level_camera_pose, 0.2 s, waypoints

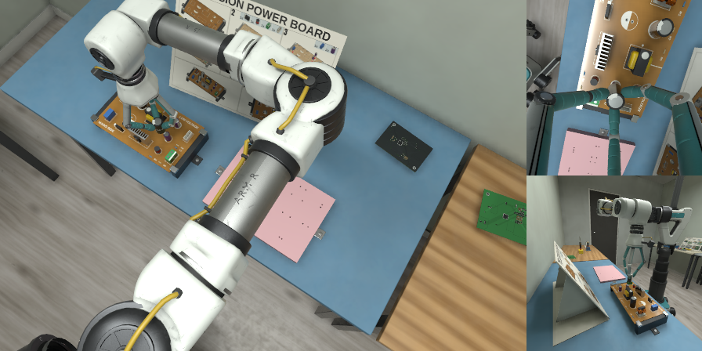R -230 856 444, 2 100 1, 73 -2 68, 19, tips 0 -14 199, 14 9 199, -15 9 199. Base. Camera 983, 3 94 34, 100 -3 0
R443714361502600501573498568019t500500500i500500500m500500500 B500500500

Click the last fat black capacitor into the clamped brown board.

R429715369501600502534497594004t500511496i482491493m519490492
